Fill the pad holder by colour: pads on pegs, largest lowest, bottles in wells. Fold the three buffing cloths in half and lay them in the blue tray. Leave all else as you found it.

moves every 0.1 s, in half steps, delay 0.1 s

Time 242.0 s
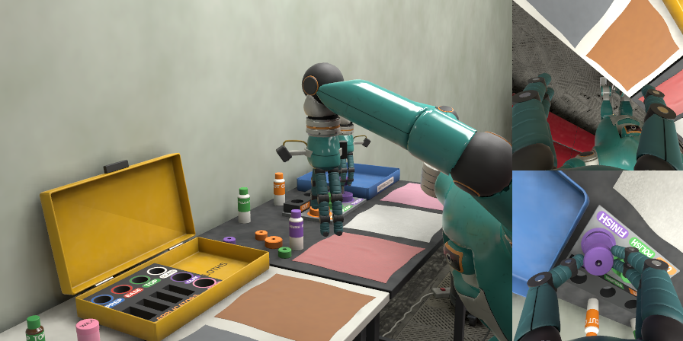C514 R567628728501600500509500400037t500473645i512527646m488528647e639580712 L530586517501600500490500600126t500575645i512426647m488426647e584553472

R500530500
R500526500t500501499i500499500m500498499
R500520500
R500514500
R500508500t500501500i500501500
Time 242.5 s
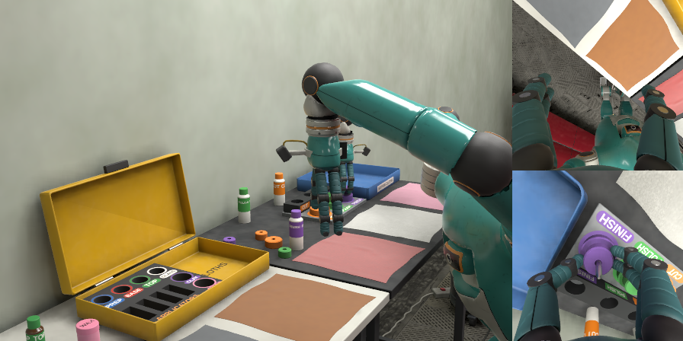C514 R568634728501600500509500400037t500473645i512526647m488527647e640580712 L530586517501600500490500600126t500575645i512426647m488426647e584553472

Rt500503500i500499500
Rt500504500m500497500
hold
Rt500502500m500498500
Rt500500499m500499500
Rt500499500i500501500m500501500
Rt500497500i500502500m500502500
Rt500496500i500504500m500504500
Rt500495500i500505500m500505500
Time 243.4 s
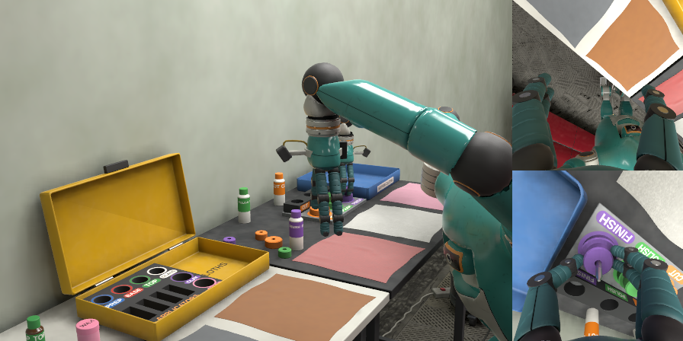C514 R568635728500600500509500400039t500472646i512527647m488528647e640580712 L530586517501600500490500600126t500575645i512426647m488426647e584553472

Rt500493500i500509500m500510500
Ri500509500m500510500
Rt500496500i500506500m500506500
Ri500502500m500501500
Rm500498500
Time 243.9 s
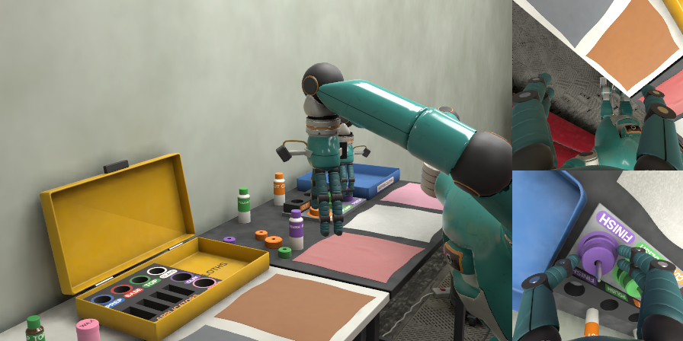C514 R568635728501600500509500400057t500463646i512537647m488537647e640580712 L530586517501600500490500600126t500575645i512426647m488426647e584553472

Ri500499500
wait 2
R500486500
R500468500
R500450500e495500502
R499438497e492500503
R492428489e483494503
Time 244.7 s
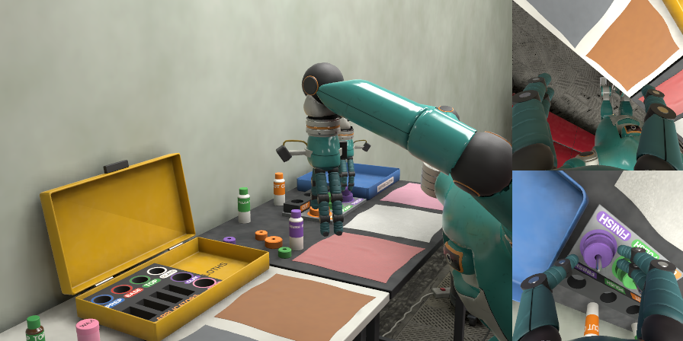C514 R568629728500600500509500400056t500463646i512536647m488536647e639580712 L530586517501600500490500600126t500575645i512426647m488426647e584553472

R482428478t500499500i500501500m500501500e473492504
R466450456500502500500
R452478436
R446494426
R446500426
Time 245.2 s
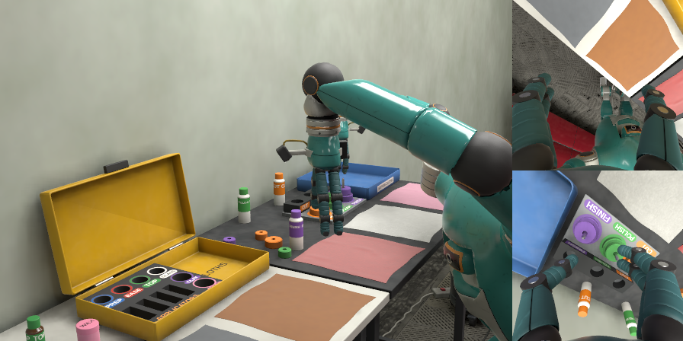C514 R561614719500600500508500400057t500462646i512537647m488537647e631578713 L530586517501600500490500600126t500575645i512426647m488426647e584553472

R446500426
R444498425
R444498425497502501500
R445500427
R446500426500502500500
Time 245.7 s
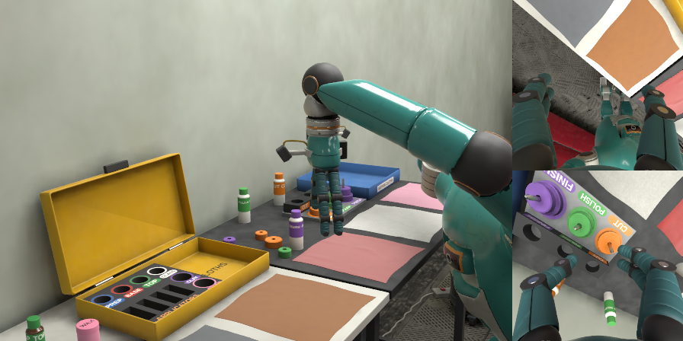C514 R546614699500600500508500400057t500462646i512537647m488537647e615577713 L530586517501600500490500600126t500575645i512426647m488426647e584553472

R446498426
R446498426
R446500426
R446500426
R445498427499502502500e423502470
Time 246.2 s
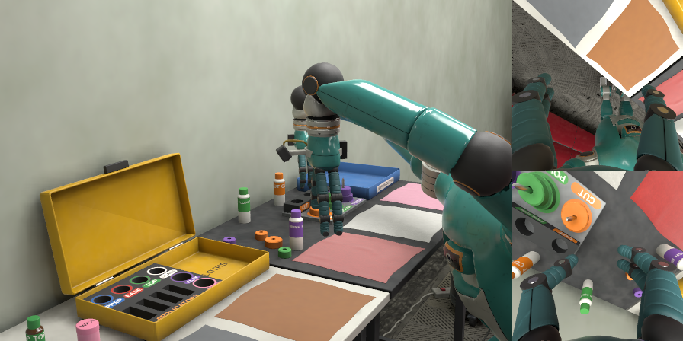C514 R531613679501600500507500400057t500462646i512537647m488537647e594578710 L530586517501600500490500600126t500575645i512426647m488426647e584553472

R446498426
R446498424
R452500422
R457500420
R464500419
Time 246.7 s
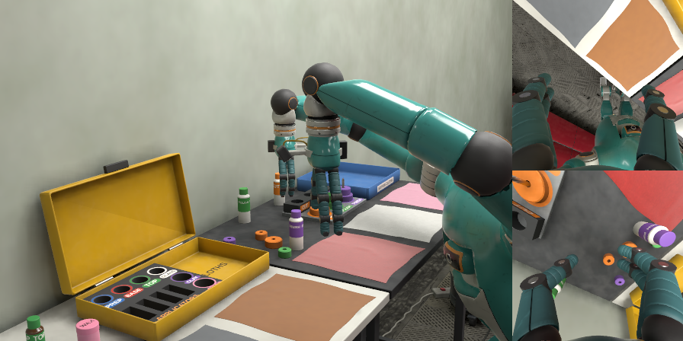C514 R517613658500600500506500400057t500462646i512537647m488537647e573579700 L530586517501600500490500600126t500575645i512426647m488426647e584553472

R472502421
R479516431
R482532446
R489546472498500499500
R496554489e500514504
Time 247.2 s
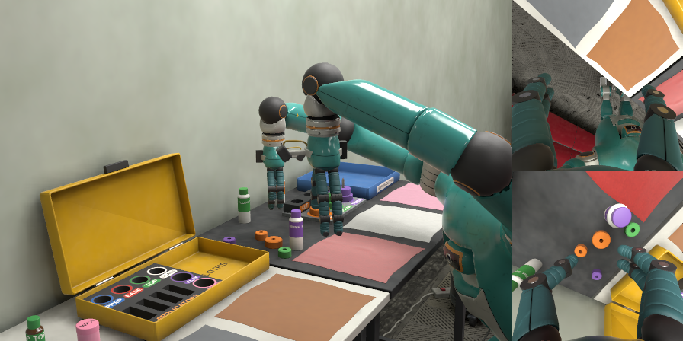C514 R510617639500600501506501400057t500462646i512537647m488537647e560581688 L530586517501600500490500600126t500575645i512426647m488426647e584553472

R500552500e506510510
R500546500
R500540500
R500534500
R500526500
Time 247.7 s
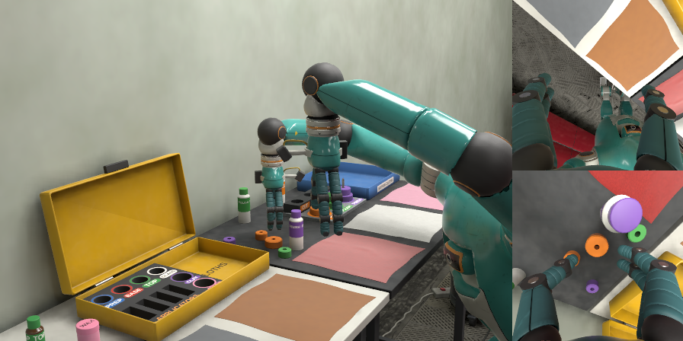C514 R509630637500600500506500400057t500462646i512537647m488537647e560585690 L530586517501600500490500600126t500575645i512426647m488426647e584553472

R502518501
R500510500
hold
hold
hold
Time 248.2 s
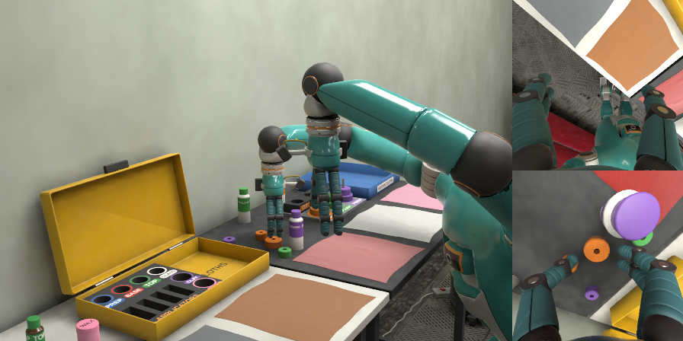C514 R509634637500600500506500400057t500462646i512537647m488537647e560586690 L530586517501600500490500600126t500575645i512426647m488426647e584553472

R500510500
R499520502
R501526503
R500526500
R500526500
R500522500
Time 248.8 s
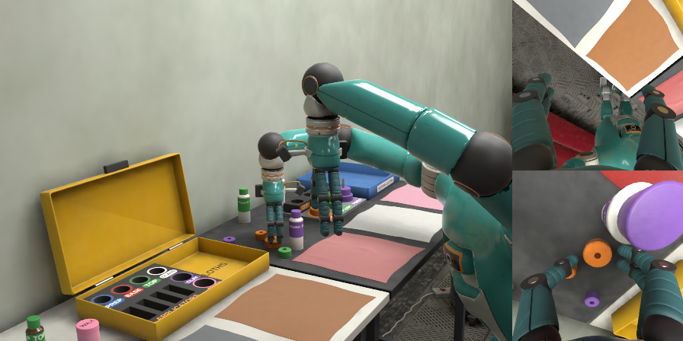C514 R509639638500600500506500400057t500462646i512537647m488537647e560588691 L530586517501600500490500600126t500575645i512426647m488426647e584553472

R500516500
R500512500
R500508500
hold
hold
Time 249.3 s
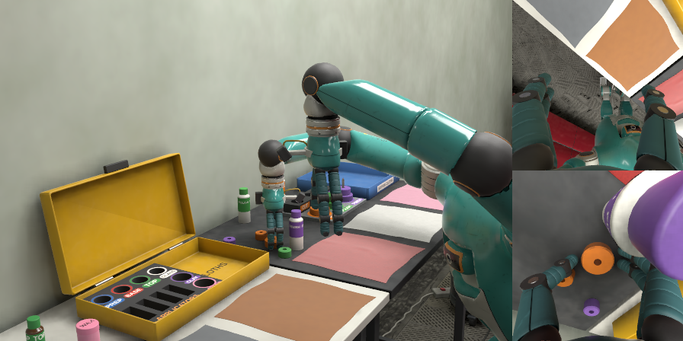C514 R509643638500600500506500400057t500462646i512537647m488537647e560589691 L530586517501600500490500600126t500575645i512426647m488426647e584553472

Rt500504500i500496500m500496500
Rt500507500i500494500m500493500
Rt500504500i500497500m500497500
Rt500503500i500497500m500497500
Rt500505500i500495500m500495500
hold
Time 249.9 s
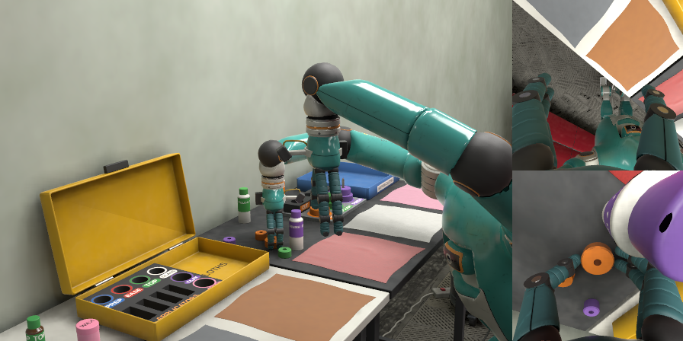C514 R509643638500600500506500400047t500468646i512532647m488532647e560589691 L530586517501600500490500600126t500575645i512426647m488426647e584553472

Rt500501500i500499500m500499500
Rt500504499i500497499m500496499
Rt500507498i500495499m500495499
hold
Ri500495499m500495499
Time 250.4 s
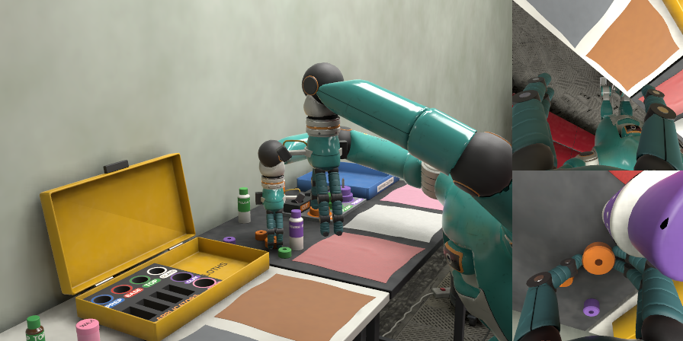C514 R509643638500600500506500400039t500472645i512528646m488528647e560589691 L530586517501600500490500600126t500575645i512426647m488426647e584553472

Rt500506499i500495499m500494499
hold
R500498500
R500486500
R500468500
R500452500
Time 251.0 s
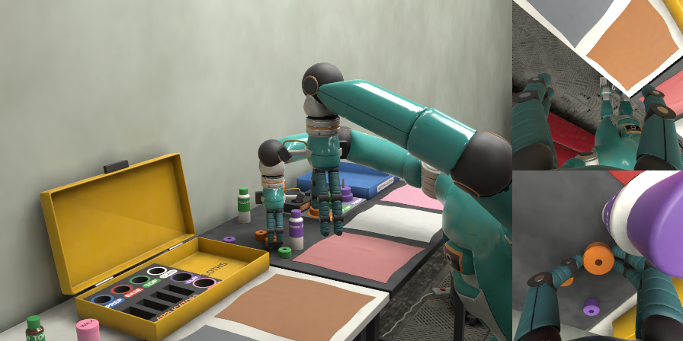C514 R509642638500600500506500400037t500473645i512527646m488527647e560589691 L530586517501600500490500600126t500575645i512426647m488426647e584553472

R500438500
R500426500
R501416503m500496499
R504416513t500504499
R508424529i500497500m500497500
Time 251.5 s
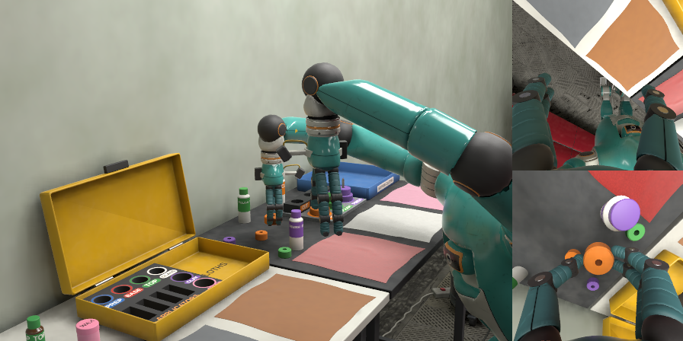C514 R509624638500600500506500400036t500473645i512527646m488527646e560584689 L530586517501600500490500600126t500575645i512426647m488426647e584553472

R516452553t500503500i500498500e532480525
R525480575t500502500e548488542
R532496583i500499500m500498500e558494549
R539500582t500501500
R546502577m500499500
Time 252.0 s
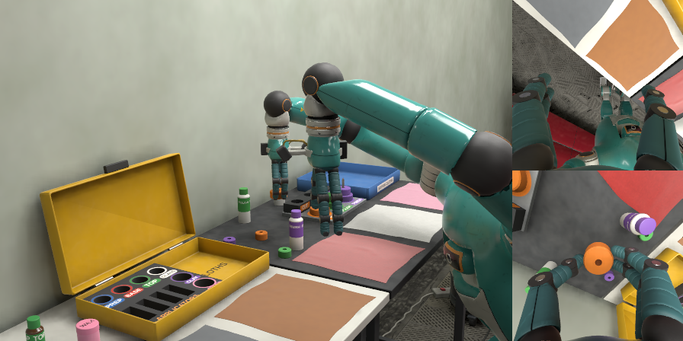C514 R514613653500600499506499400036t500473646i512527646m488527647e569579697 L530586517501600500491500600126t500575645i512426647m488426647e584553472

R551504573
R554504570502498501500t500501500i500500499
R554504565i500501500m500500499
R550504561501498498500
R546504556t500501499
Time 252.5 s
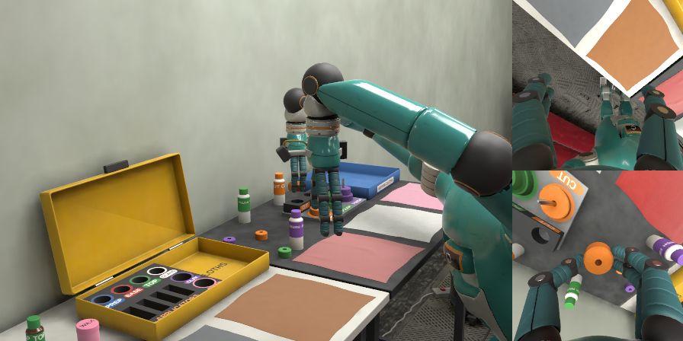C514 R528614673499600500507500400038t500472646i512527646m488527647e590578708 L530586517501600500490500600126t500575645i512426647m488426647e584553472

R542504550i500499500
R539502547500498500500m500498500
R537502543t500503500i500497500m500497500
R532502538
R528504534e538504505
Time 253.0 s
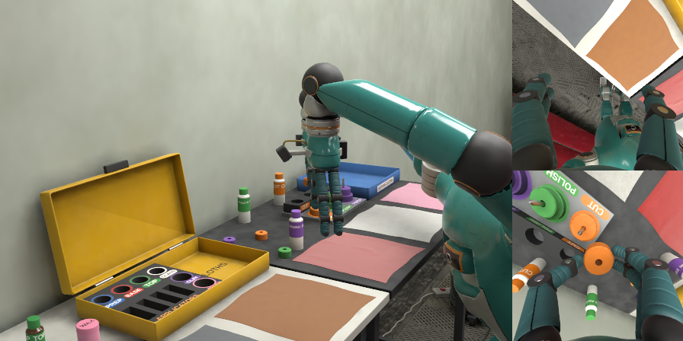C514 R539615686500600500508500400037t500473645i512527647m488527647e606577713 L530586517501600500490500600126t500575645i512426647m488426647e584553472

R523508530t500504499i500497499m500497499
R517512520
R512518513
R505518507t500502500i500498500m500498500
R501516503i500499500
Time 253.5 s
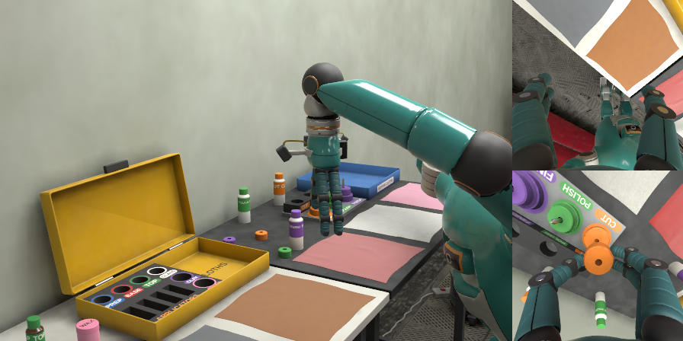C514 R545618693500600500509500400036t500473646i512526646m488527646e614577713 L530586517500600500490500600126t500575645i512426647m488426647e584553472

hold
hold
R500500500500498500500t500501499m500499500
hold
hold
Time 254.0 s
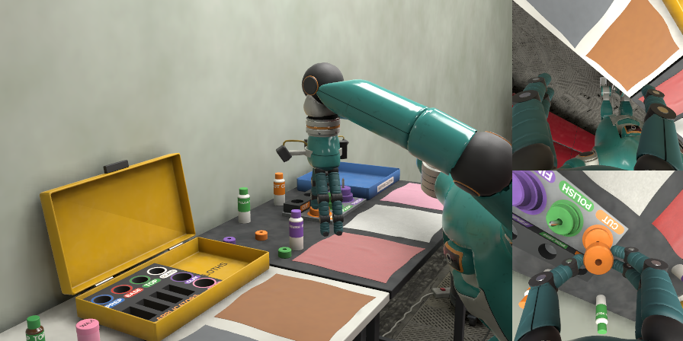C514 R545620693500600500509500400037t500473646i512527647m488527647e615577713 L530586517501600500490500600126t500575645i512426647m488426647e584553472

hold
R500504500
R500508500
R500514500
R500516500
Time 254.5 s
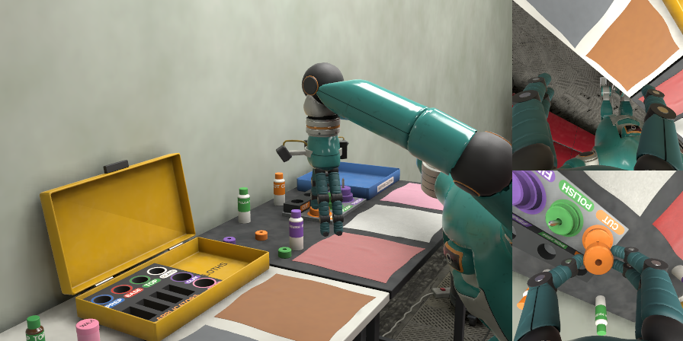C514 R545621693500600500509500400037t500473645i512527647m488527647e615577713 L530586517501600500490500600126t500575645i512426647m488426647e584553472

R500516500
R499514502
R499518502
R500524500
R500530500
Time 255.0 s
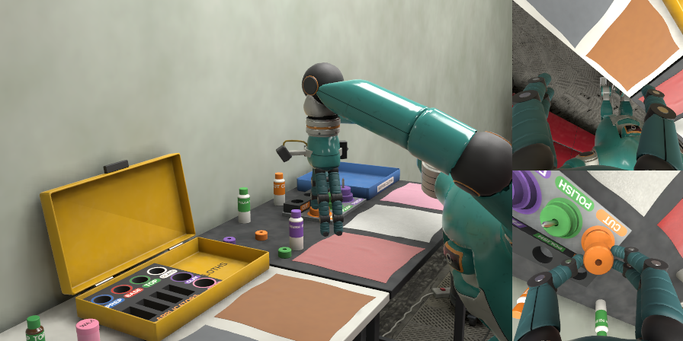C514 R545625694500600500509500400037t500473645i512527647m488527647e616577713 L530586517501600500490500600126t500575645i512426647m488426647e584553472

R500532500
R500530500
R500526500
R500520500
R500514500
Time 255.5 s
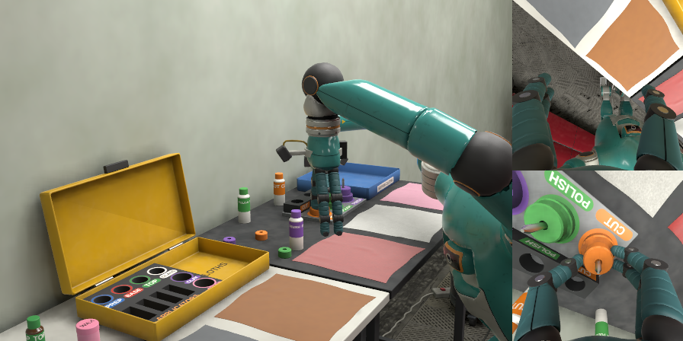C514 R545633694500600500509500400037t500473645i512527647m488527647e616577713 L530586517501600500490500600126t500575645i512426647m488426647e584553472

R500508500
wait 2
Rt500501500i500499500
Rt500501500i500500501m500500501
Rt500498500i500502500m500502500
Rt500497500i500503500m500503500
Rt500496500i500505500m500505500
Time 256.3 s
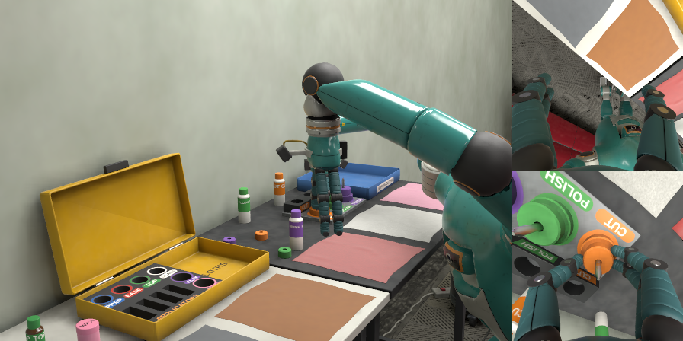C514 R545635694500600500509500400039t500471645i512527647m488527647e617576713 L530586517501600500490500600126t500575645i512426647m488426647e584553472

Rt500492500i500509500m500509500
Ri500509500m500510500
Ri500509500m500509500
Ri500503500m500502500
Ri500499500
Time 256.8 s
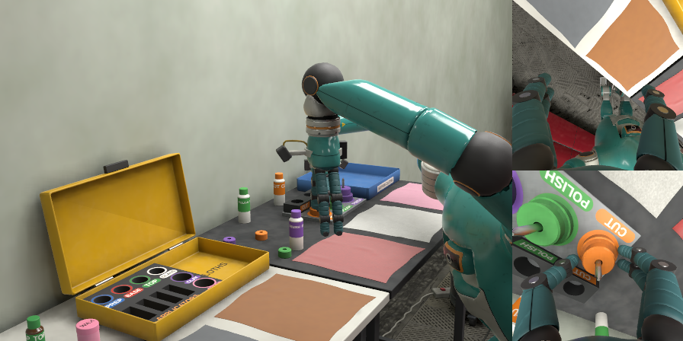C514 R545635694500600500509500400057t500463645i512538647m488538647e617576713 L530586517501600500490500600126t500575645i512426647m488426647e584553472

Ri500498500m500498500
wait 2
R500484500
R500466500
R500450500e496508503
R497440496t500504500i500496500m500496500
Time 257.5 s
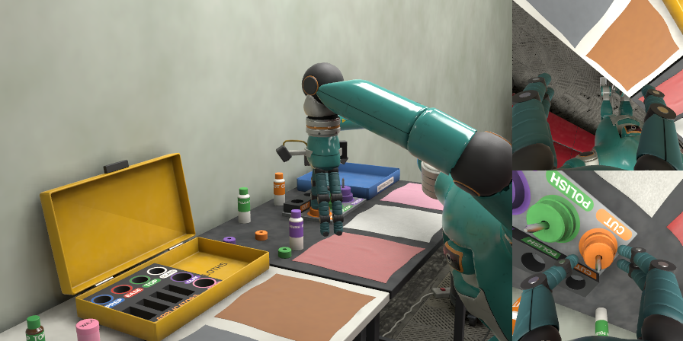C514 R545630694500600500509500400056t500463645i512536647m488537647e617576713 L530586517501600500490500600126t500575645i512426647m488426647e584553472

R483436485t500503500i500498500m500498500
R469444469t500506499i500495499m500495499
R450470453t500501500i500499500m500499500
R437496442t500504499i500496499m500496499
R431510436t500499500i500499500m500499500
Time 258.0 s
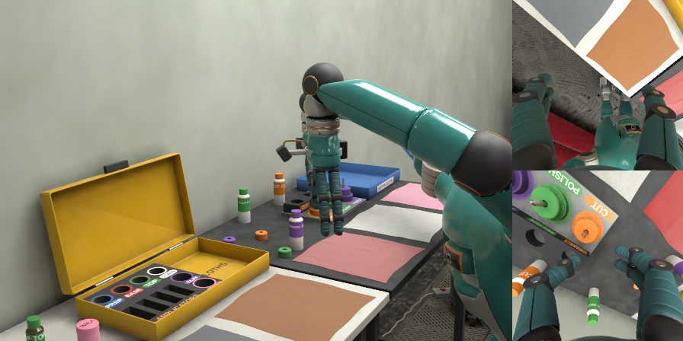C514 R537618686500600500509500400048t500467645i512533646m488533646e606577713 L530586517501600500490500600126t500575645i512426647m488426647e584553472

R431512436
R433510437
R435510438
R436510436
R438510440e430506461
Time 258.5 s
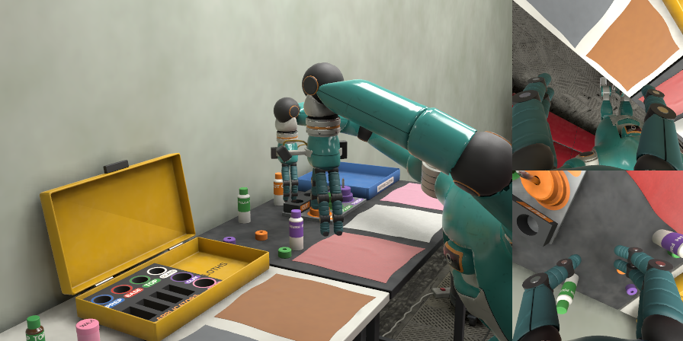C514 R519620669501600500509500400048t500467645i512532646m488532646e583580706 L530586517501600500490500600126t500575645i512426647m488426647e584553472

R440510445
R446510451
R454516457
R462522463
R473532473
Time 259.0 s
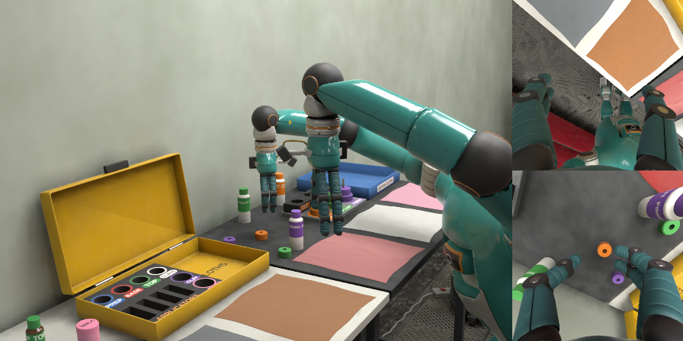C514 R504624655501600500509500400048t500467645i512532646m488532646e566583695 L530586517501600500490500600126t500575645i512426647m488426647e584553472

R483538485
R490538493
R497532496
R500526500
R500518500
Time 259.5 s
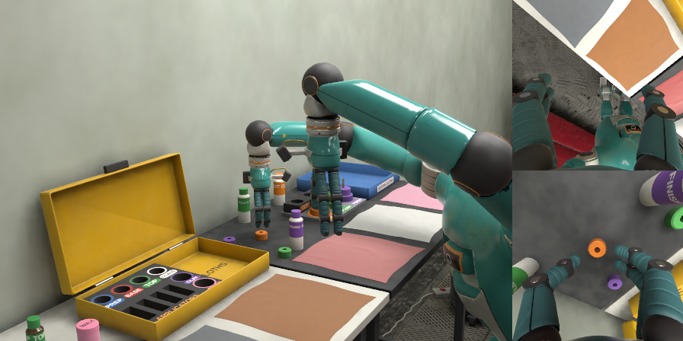C514 R501633652500600500509500400048t500467645i512532646m488532646e562586692 L530586517501600500491500600126t500575645i512426647m488426647e584553472

R500510500
hold
hold
hold
R500508500
R500518500
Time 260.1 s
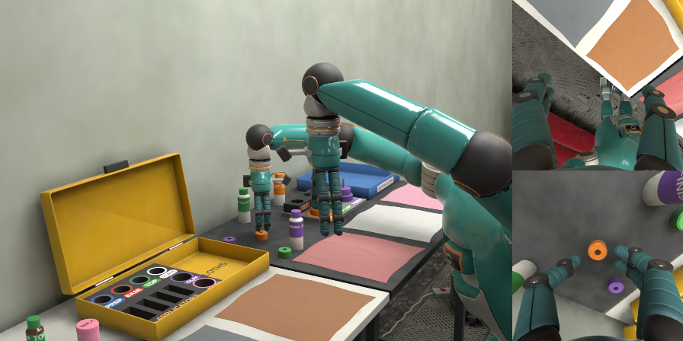C514 R501635652500600500509500400048t500467645i512532646m488532646e562587693 L530586517501600500490500600126t500575645i512426647m488426647e584553472

R500524500
R500524500
R500522500
R500520500
R500516500
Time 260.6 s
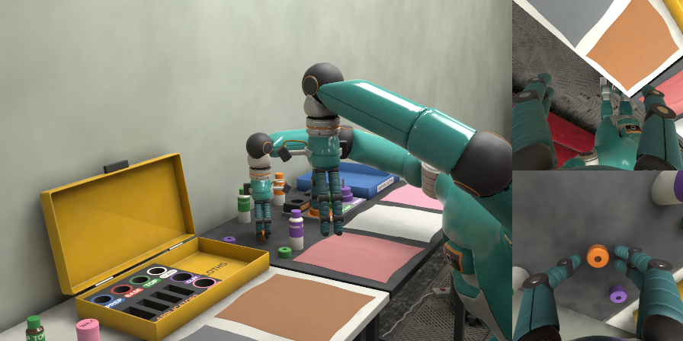C514 R501641652500600500509500400048t500467645i512532646m488532646e562589693 L530586517501600500490500600126t500575645i512426647m488426647e584553472

R501512498
R500508500
hold
R500500500
Rt500503500i500496500m500496500
Rt500511500i500489500m500489500
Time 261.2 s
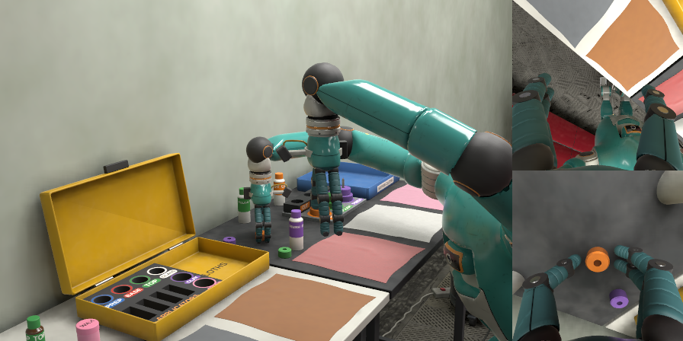C514 R501643652500600500509500400048t500467645i512531646m488532646e562590693 L530586517501600500490500600126t500575645i512426647m488426647e584553472

Rt500503500i500498500m500498500
Rt500506499i500496499m500495499
Rt500504500i500496500m500496500
Rt500504501i500496501
Rt500503501i500497501
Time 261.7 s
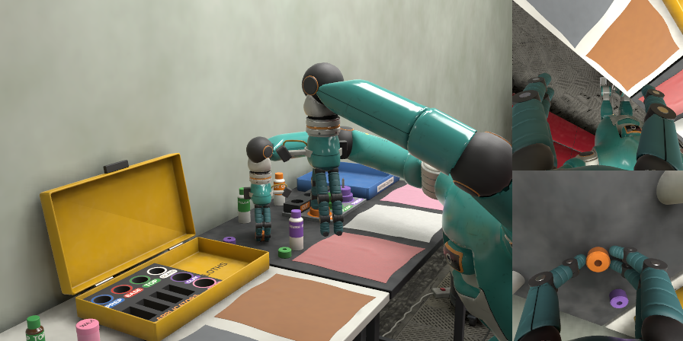C514 R501643652500600500509500400030t500476645i512523646m488523646e562590693 L530586517501600500490500600126t500575645i512426647m488426647e584553472

Rt500502500i500499500
Rt500505498i500497499m500496499
hold
Rt500506498i500495498m500494498
Ri500495499
Rm500494499
